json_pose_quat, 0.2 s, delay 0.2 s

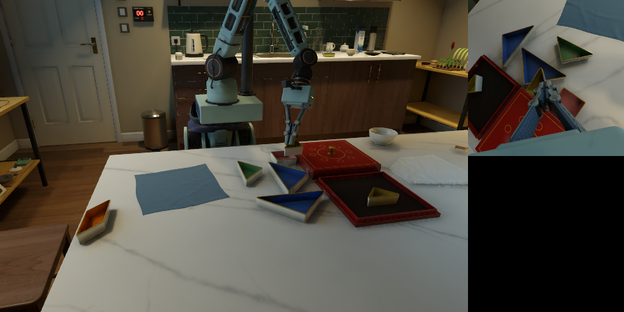R 433 161 110, 43 -29 -86, -65 -76 -6, 2. Base. Camera 1358 -216 477, -90 18 -40, 20 98 0
{"arm": {"position": [0.433, 0.161, 0.110], "rotation": [0.064, 0.902, -0.340, 0.260], "gripper": 0.002}, "base": [0.000, 0.000, 0.000]}

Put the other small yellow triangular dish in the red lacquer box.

{"arm": {"position": [0.511, 0.192, 0.111], "rotation": [0.017, 0.942, -0.200, 0.269], "gripper": 0.000}}
